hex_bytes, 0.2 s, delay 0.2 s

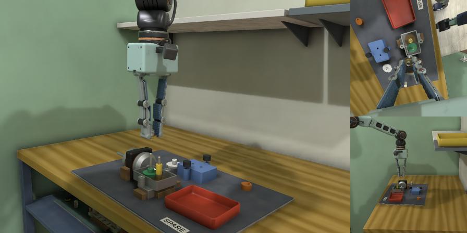R -47 157 666, 0 100 -1, -74 0 -68, 20. Base. Camera 288, 1 19 98, 100 -3 0

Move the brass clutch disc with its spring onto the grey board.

6B66EA82D800800800E39800800800
